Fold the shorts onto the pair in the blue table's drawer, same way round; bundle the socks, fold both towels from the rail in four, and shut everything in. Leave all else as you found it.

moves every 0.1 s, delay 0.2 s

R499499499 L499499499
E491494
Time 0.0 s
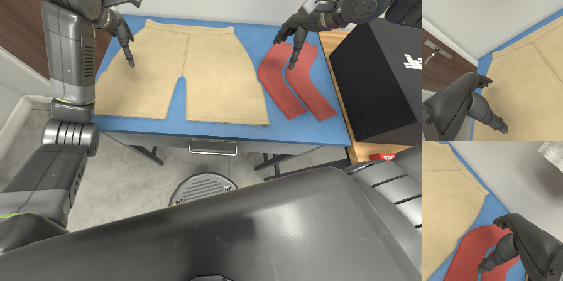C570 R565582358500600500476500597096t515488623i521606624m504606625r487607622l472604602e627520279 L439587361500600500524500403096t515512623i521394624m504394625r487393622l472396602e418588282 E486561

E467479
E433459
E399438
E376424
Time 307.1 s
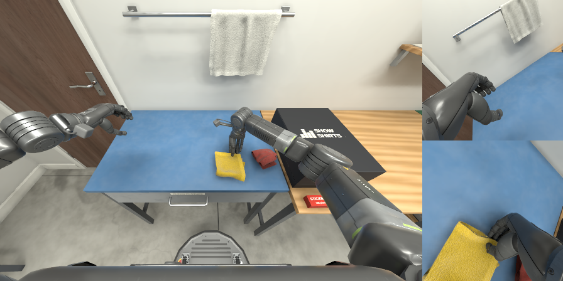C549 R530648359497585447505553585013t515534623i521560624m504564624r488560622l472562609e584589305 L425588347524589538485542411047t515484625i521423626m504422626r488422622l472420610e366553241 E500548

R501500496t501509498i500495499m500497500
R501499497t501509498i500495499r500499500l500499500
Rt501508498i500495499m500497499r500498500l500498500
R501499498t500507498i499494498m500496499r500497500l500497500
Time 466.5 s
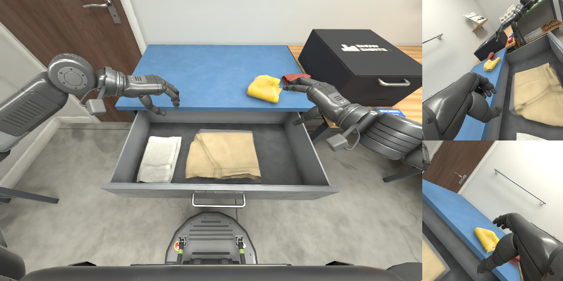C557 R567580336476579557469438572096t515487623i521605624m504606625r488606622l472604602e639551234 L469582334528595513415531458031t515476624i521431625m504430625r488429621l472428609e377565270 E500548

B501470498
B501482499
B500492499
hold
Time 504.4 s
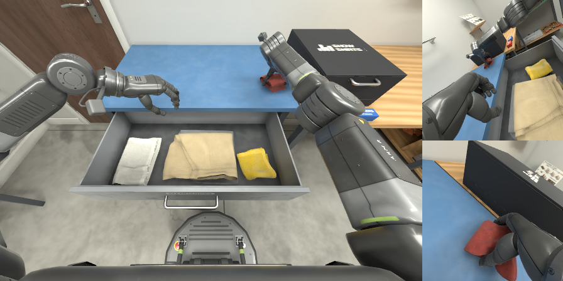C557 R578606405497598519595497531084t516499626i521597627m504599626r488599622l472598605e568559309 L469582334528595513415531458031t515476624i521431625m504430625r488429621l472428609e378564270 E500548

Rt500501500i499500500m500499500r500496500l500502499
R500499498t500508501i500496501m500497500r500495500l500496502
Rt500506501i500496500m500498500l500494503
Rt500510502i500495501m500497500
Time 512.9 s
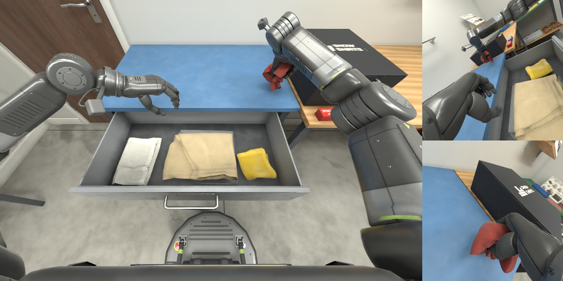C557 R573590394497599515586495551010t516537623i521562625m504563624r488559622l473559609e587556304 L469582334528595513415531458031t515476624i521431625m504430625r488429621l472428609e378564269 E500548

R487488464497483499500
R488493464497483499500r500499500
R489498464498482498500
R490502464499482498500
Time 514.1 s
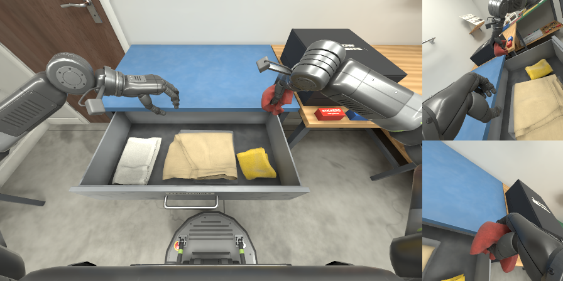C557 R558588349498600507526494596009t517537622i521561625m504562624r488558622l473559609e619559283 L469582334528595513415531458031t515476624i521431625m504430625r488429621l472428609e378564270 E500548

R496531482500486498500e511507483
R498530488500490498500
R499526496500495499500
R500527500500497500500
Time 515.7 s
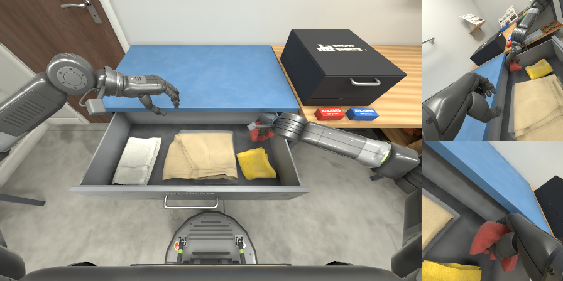C557 R557630346500600507500493600009t517537622i521561625m504562624r488558622l473559609e623574273 L469582334528595513415531458031t515476624i521431625m504430625r488429621l472428609e378565270 E500548

hold
hold
hold
hold
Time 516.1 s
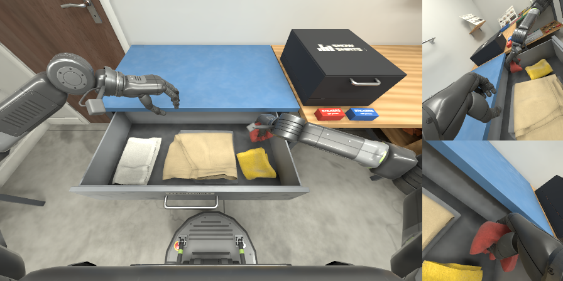C557 R556630346500600508500492600009t517537622i521561625m504562624r488558622l473559609e622574274 L469582334528595513415531458031t515476624i521431625m504430625r488429621l472428609e378564270 E500548

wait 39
R499504501500499501500
R497508502
R496511501500499502500
R495511501500499502500
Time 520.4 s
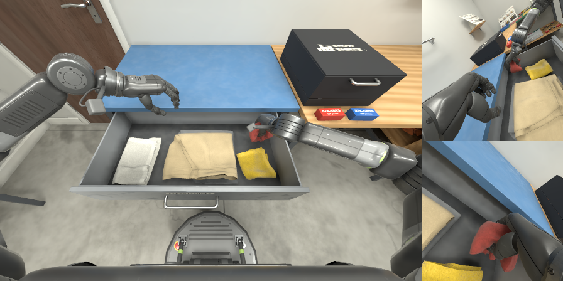C557 R556631346500600507500493600009t517537622i521561625m504562624r488558622l473559609e622575274 L469582334528595513415531458031t515476624i521431625m504430625r488429621l472428609e378565270 E500548

R496511502500499502500
R496510502
R497509501500499501500
R496508500500499502500
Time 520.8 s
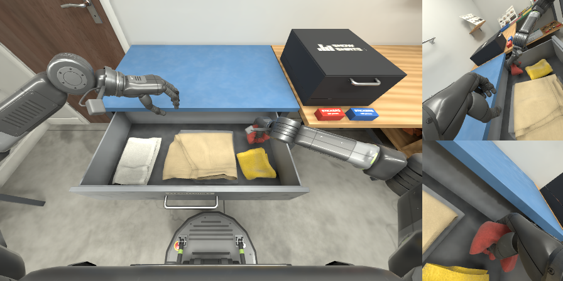C557 R554636347497600507499493600009t517537622i521561625m504562624r488558622l473559609e621577274 L469582334528595513415531458031t515476624i521431625m504430625r488429621l472428609e378564270 E500548

R496508500501499502500
R496508501501499502500
R497508501500499501500
R497507500500499501500
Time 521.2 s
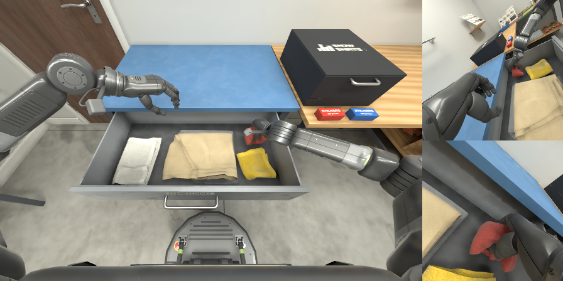C557 R553640348495600507498493600009t517537622i521561625m504562624r488558622l473559609e620580274 L469582334528595513415531458031t515476624i521431625m504430625r488429621l472428609e378565270 E500548

R498504499500499501500
hold
hold
hold
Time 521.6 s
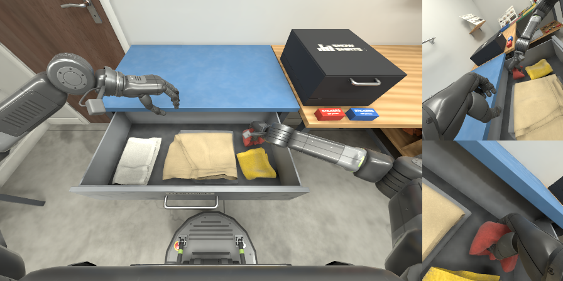C557 R551644348493599507496493600009t517537622i521561625m504562624r488558622l473559609e619581274 L469582334528595513415531458031t515476624i521431625m504430625r488429621l472428609e378564270 E500548

hold
R500499500
Rt499507498l500501500
R500498500t499501499i500498499m500501500r500503500l500504500
Rt498493501i500503500m500504501r500508500l500508500
R500498499t498484502i500511501m500511501r500510499l500513500
Rt498478501i500518500m500515500r500514500l500513501
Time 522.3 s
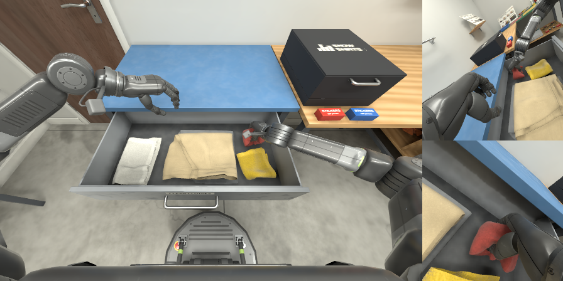C557 R551644348493599507496493600011t517536623i521562625m504563624r488560622l473562609e619581274 L469582334528595513415531458031t515476624i521431625m504430625r488429621l472428609e378565270 E500548

Rt499473500i500524499m500517500r500517500l500516500
Rt500477499i500519499m500517500r500520500l501516500
Rt500483500i500516500m500517500r500516501l501516498
Rt500487500i500514501m500517500r500519500l500514496
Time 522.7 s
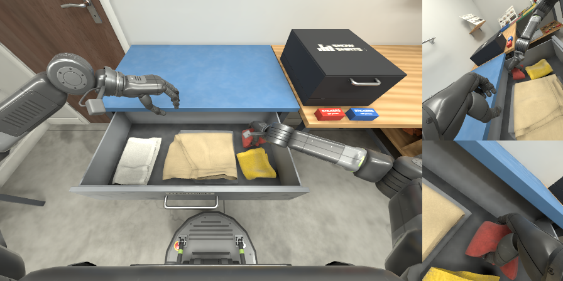C557 R551644348493599507496493600059t515509624i521584625m504581625r488579622l472581610e619581274 L469582334528595513415531458031t515476624i521431625m504430625r488429621l472428609e378565270 E500548

Ri500507501m500512500r500514499l500510496
Ri500504500r500509499l499508496
hold
hold
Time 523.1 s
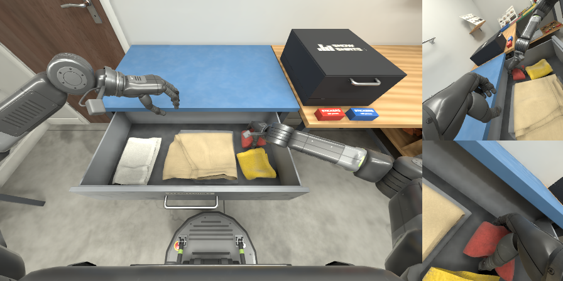C557 R551644348493599507496493600092t515493624i521600626m504600625r487600622l473598606e619581274 L469582334528595513415531458031t515476624i521431625m504430625r488429621l472428609e378565270 E500548

hold
hold
hold
R500498499
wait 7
R500498500
hold
hold
hold
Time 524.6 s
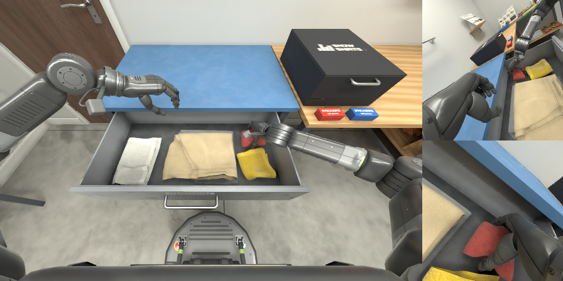C557 R551643348493599507496493600094t515492624i521601626m504601625r487602622l473598606e619581274 L469582334528595513415531458031t515476624i521431625m504430625r488429621l472428609e378565270 E500548

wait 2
R500493498t500497499i500503499m500504500r500503500l499505497
R500486498
R500483499501500500500
R499484498e502492502
R499485498501500500500e502492502
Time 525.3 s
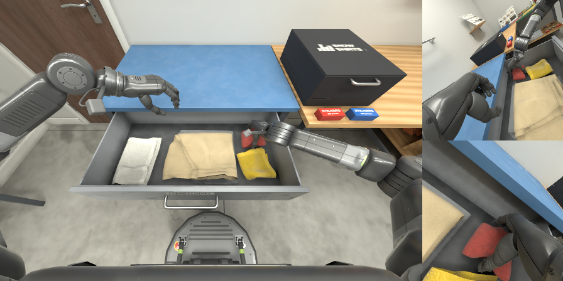C557 R551641348493599507496493600096t515490623i521604625m504604625r487605622l473599605e620580274 L469582334528595513415531458031t515476624i521431625m504430625r488429621l472428609e378564270 E500548

R499484498
R499485496
R499485494
R499486492
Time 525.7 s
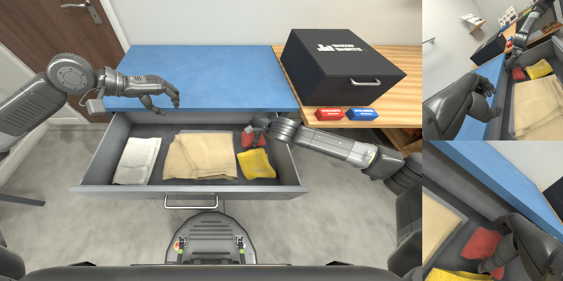C557 R551634347493599508496491600096t515489623i521604625m504605625r487605622l473600605e621577274 L469582334528595513415531458031t515476624i521431625m504430625r488429621l472428609e378565270 E500548

R499486491
R499487492
R499485492t500503501m500497500r500497500l500501499
R499479490499500499500i500498501
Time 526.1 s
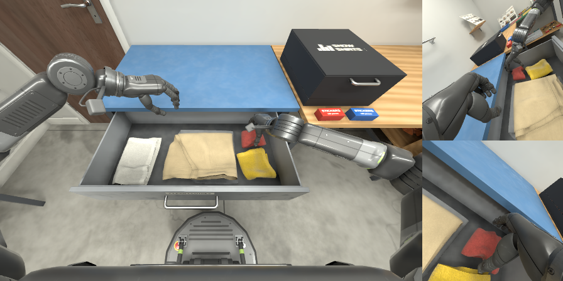C557 R550629345493599508496491600096t515489623i521604625m504605625r487605622l472600605e622575274 L469582334528595513415531458031t515476624i521431625m504430625r488429621l472428609e378565270 E500548

R499473488
R499471488498500498500m499500500
R499470488497500498500i500499500m500499500e502484504
R499470488497500498500
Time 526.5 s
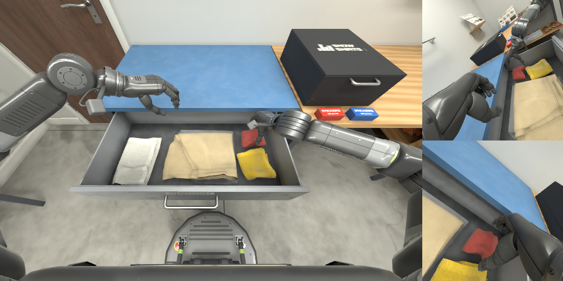C557 R550620341493599508496492600095t515492624i521603625m504602625r487602622l473598606e624572273 L469582334528595513415531458031t515476624i521431625m504430625r488429621l472428609e378565270 E500548

R499472488
R499482492499500499500i500504499
hold
Ri500503499
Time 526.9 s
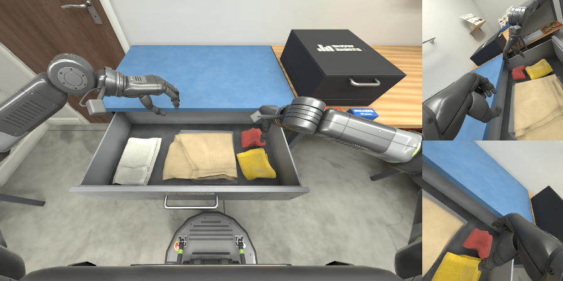C557 R550608336496600505496495600092t515492624i521598627m504601625r487602622l473598606e624566274 L469582334528595513415531458031t515476624i521431625m504430625r488429621l472428609e378565270 E500548

hold
hold
hold
B497500500
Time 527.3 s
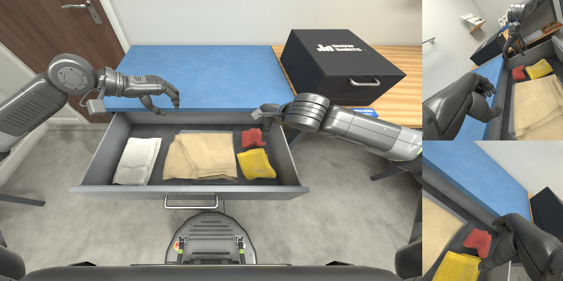C557 R550607335497600504496496600094t515492624i521601626m504601625r487602622l473598606e624566275 L469582334528595513415531458031t515476624i521431625m504430625r488429621l472428609e378565270 E500548

B487500500
B473500500
B460500500
B449500500
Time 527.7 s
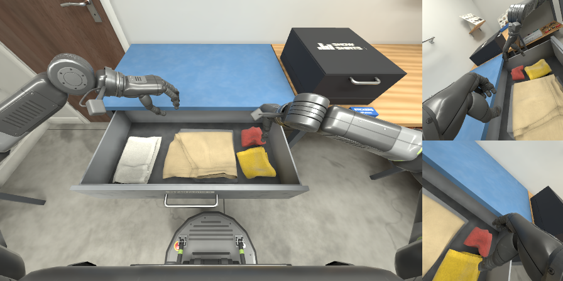C557 R550607334497600503496497600094t515492624i521601626m504601625r487602622l473598606e624565274 L469582333528595513415531458031t515476624i521431625m504430625r488429621l472428609e378564269 E500548

B441500500
B438500499
B439500499
B444500500
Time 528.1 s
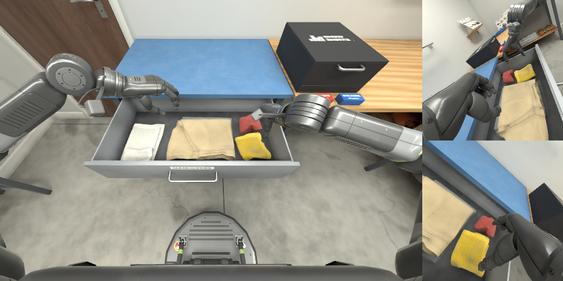C557 R550607335497600504496496600094t515492624i521601626m504601625r487602622l473598606e624565278 L469582333528595514415531458031t515476624i521431625m504430625r488429621l472428609e378564273 E500548

B450500500
B460500500
B472500500
B487500500
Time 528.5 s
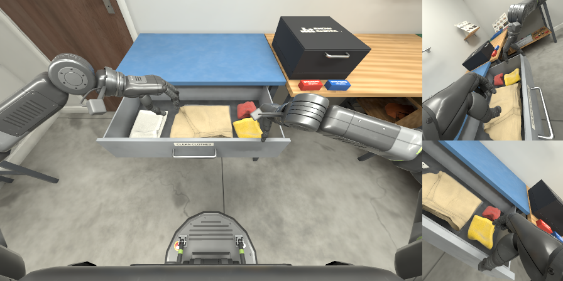C557 R550607336497600504496496600094t515492624i521601626m504601625r487602622l473598606e624566278 L469582334528595514415531458031t515476624i521431625m504430625r488429621l472428609e378565273 E500548

hold
hold
hold
hold
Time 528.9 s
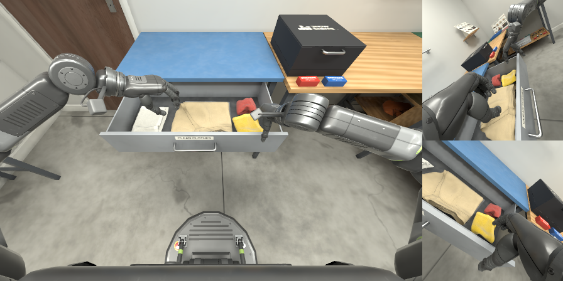C557 R550607336497600504496496600094t515492624i521601626m504601625r487602622l473598606e624566275 L469582335528595513415531458031t515476624i521431625m504430625r488429621l472428609e378565270 E500548

hold
hold
hold
hold
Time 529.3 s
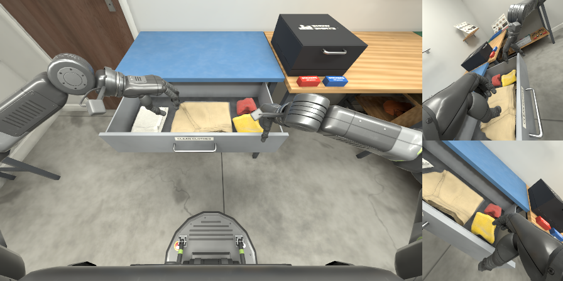C557 R550607335497600504496496600094t515492624i521601626m504601625r487602622l473598606e624566275 L469582334528595513415531458031t515476624i521431625m504430625r488429621l472428609e378565270 E500548

hold
hold
R495499496501500500500t500505500i500496500m500496500r500496500l499495502
R489499493502499500500t500511500i500491500m500490500r500491500l499490504
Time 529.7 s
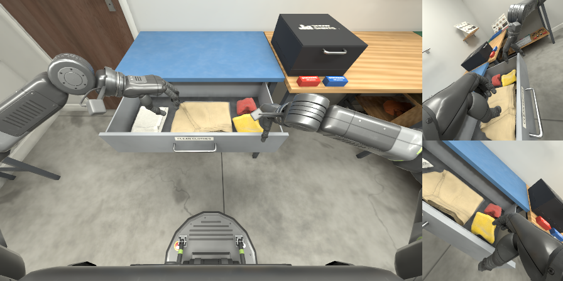C557 R550607335497600504496496600094t515492624i521601626m504601625r487602622l473598606e624566275 L469582334528595513415531458031t515476624i521431625m504430625r488429621l472428609e378565270 E500548

R486499491t500513500i500489500m500488500r500488500l499488503
R486499491502499500500t500512500i500490500m500488500r500488500l500496500
R487500492502499499500t500512500i500490500m500488500r500488500l500500499
R487500491502499499500t500506500i500490500m500494500r500490500l499503498
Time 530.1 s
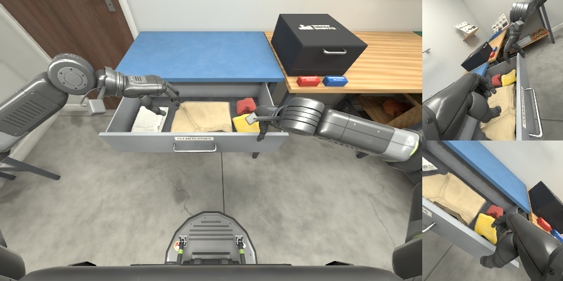C557 R545607333497600506495494600071t515504624i521591626m504590625r487591622l473584611e623567277 L469582334528595513415531458031t515476624i521431625m504430625r488429621l472428609e378565270 E500548

R487499491502499500500t500504500i500497500m500495500r500495500l499503498
R487499492t500503500i500496500m500496500r500497500l499503498
R487499492502499500500t500504500i500499500m500498500l499499498
R487500492t500501500i500498500m500498500r500498500l499503499
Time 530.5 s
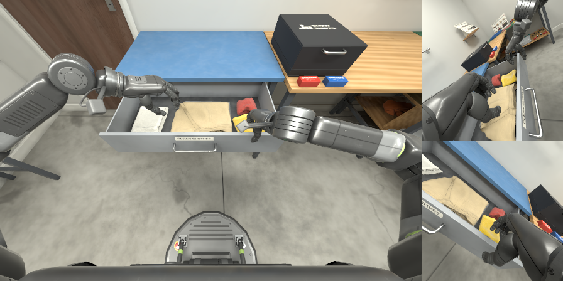C557 R540607330497600509494491599054t515512624i521581626m504582625r488581622l473582611e620569280 L469582334528595513415531458031t515476624i521431625m504430625r488429621l472428609e378565270 E500548

R487501492502499499500t500505500i500494500m500494500r500493500l499501498
R487502492503499499500t500510500i500488500m500488500r500488500l500496499
R488502493503500500500t500511500i500487500m500488500r500488500l500491499
R487502493503500500500t500511500i500486500m500488500r500488500l500489500e490503509
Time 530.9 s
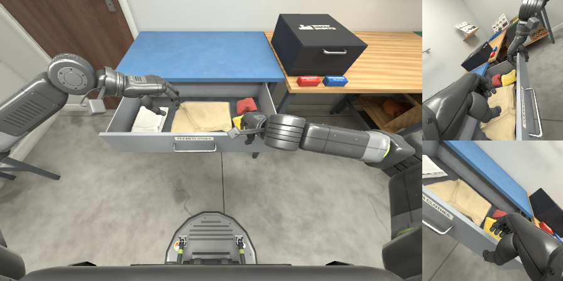C557 R534608327498599512492488599044t515517624i521576626m504576625r488575622l472583610e616571283 L469582334528595513415531458031t515476624i521431625m504430625r488429621l472428609e378565270 E500548

R487502493503499500500t500510500i500493500m500495500r500494500l500488500
R487501493503499500500t500503500i500495499m500495500r500496500l500488500
R488502492503500499500t500503500l500495500
R488503493503500499500t500501499i500496499m500498499r500495500l500494500
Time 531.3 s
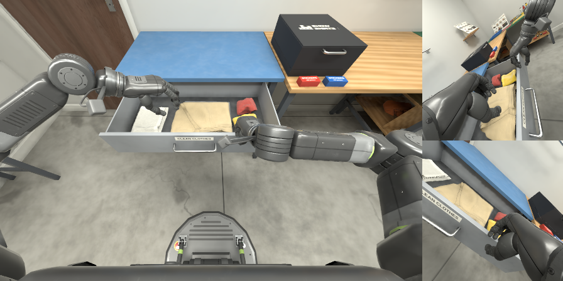C557 R528609324498599516492484598017t515531624i521562626m504563626r488563622l472569609e611573287 L469582334528595513415531458031t515476624i521431625m504430625r488429621l472428609e378565270 E500548

R492510495504499500500t501507498i500494499m500498499r500493500l500492500
R496516497506500501500t500504500i500496500m500495500r500495500l500495500
R499519498507500501500i500497501m500496501r500494500l501494500
R499520498506500501500t499501501i500497501m500496500r500495500l501495500
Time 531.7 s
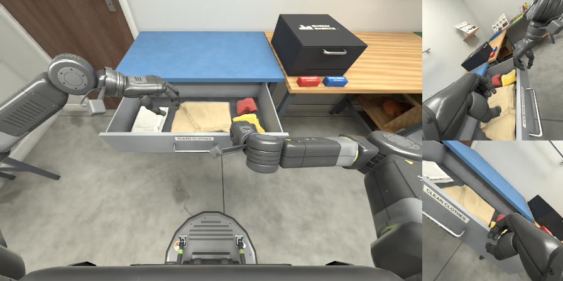C557 R524611322499598520491480597011t515533624i521558625m504560625r487558622l472561609e607577289 L469582334528595513415531458031t515476624i521431625m504430625r488429621l472428609e378565270 E500548

R499521498506500501500t500503500i500495500m500495500
R499519498506500500500t500504500m500495500e499511495
R499512499504500500500t500505500i500497500m500496500l500499500
Rt500504500
